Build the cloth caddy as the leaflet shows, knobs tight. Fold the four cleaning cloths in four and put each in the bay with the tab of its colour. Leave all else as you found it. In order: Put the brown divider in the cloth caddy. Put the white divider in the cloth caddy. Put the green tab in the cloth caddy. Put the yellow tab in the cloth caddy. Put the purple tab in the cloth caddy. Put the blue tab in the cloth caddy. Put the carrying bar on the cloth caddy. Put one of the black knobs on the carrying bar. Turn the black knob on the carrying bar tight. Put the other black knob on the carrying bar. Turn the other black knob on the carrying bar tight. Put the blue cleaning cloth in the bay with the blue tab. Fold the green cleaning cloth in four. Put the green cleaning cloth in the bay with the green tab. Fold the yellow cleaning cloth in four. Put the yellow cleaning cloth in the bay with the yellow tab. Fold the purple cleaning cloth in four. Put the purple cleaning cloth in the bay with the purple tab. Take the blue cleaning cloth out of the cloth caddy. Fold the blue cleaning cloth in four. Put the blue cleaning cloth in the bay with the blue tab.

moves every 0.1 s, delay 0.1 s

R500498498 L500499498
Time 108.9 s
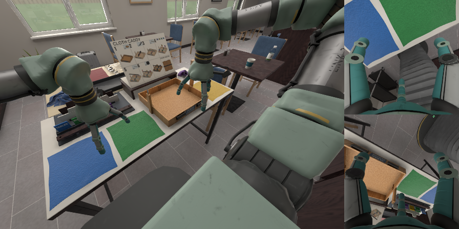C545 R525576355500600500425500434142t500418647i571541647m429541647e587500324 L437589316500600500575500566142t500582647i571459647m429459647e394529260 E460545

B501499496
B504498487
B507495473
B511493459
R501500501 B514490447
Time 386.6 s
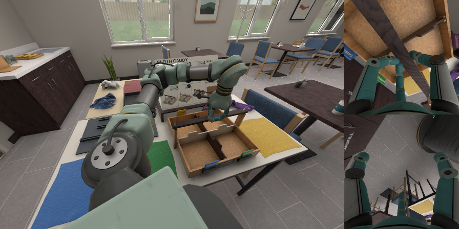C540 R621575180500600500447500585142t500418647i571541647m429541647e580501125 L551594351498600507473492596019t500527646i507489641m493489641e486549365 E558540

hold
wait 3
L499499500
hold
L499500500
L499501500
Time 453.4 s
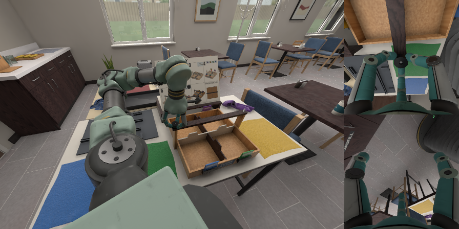C541 R621573183500600500447500585142t500418647i571541647m429541647e581497127 L504588341500600500559500420024t500518644i518490645m482489645e439549359 E558540

L498498499500521501500
hold
L498498499
L498498499500502500500
Lt499481489i469513480m534516475
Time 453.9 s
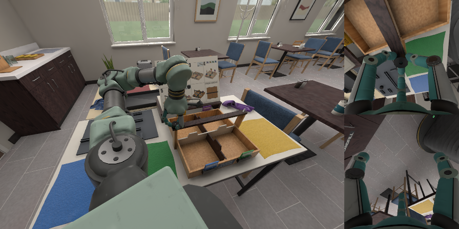C539 R618577184500600500447500585142t500418647i571541647m429541647e578502128 L502593343500600500544500410024t500518644i518490645m482489645e437554362 E558540

hold
L498498499500501500500
L498498499500506500500
L498498499500514500500
L498498499500525500500
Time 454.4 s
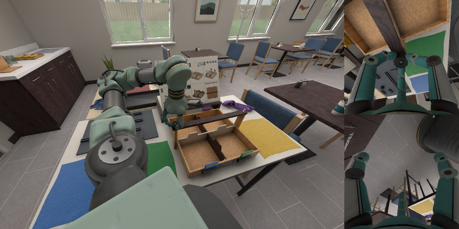C539 R618577184500600500447500585142t500418647i571541647m429541647e578502128 L502593343500600500539500408024t500518644i518490645m482489645e437554361 E558540

L498498499500534500500
L498498499500540500500
L498498499500542500500
L498498499500538500500
L498498499500531500500
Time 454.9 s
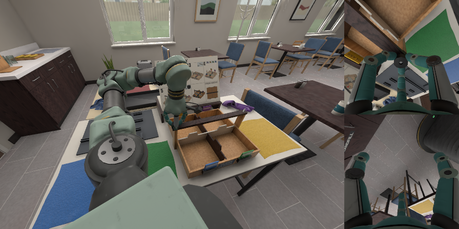C539 R618577184500600500447500585142t500418647i571541647m429541647e578502128 L502593343500600500493500400024t500518644i518490645m482489645e437554361 E558540

L498498499500520500500
Lt499482490i469513480
hold
hold
hold
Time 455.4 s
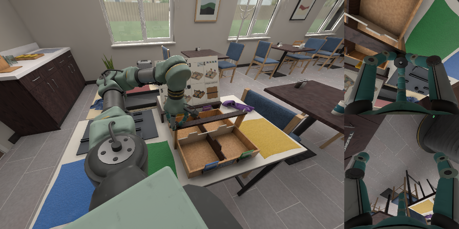C539 R618577184500600500447500585142t500418647i571541647m429541647e578502128 L502593343500600500475500403024t500518644i518489645m482489645e437554361 E558540

L498498499500500500500
hold
L498498499500501500500
L498498499500505500500
L498498499500511500500
L498498499500520500500
L498498499500528500500
